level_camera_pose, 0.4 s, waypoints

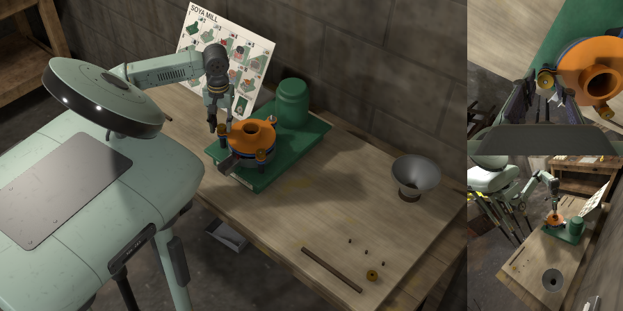R -93 1104 1191, -1 100 -1, 97 1 -22, 35. Base. Camera 1285, -4 72 69, 100 5 0
R477776548499600499597501478035 B500500500

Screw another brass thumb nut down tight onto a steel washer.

R477776548500600499575501566035
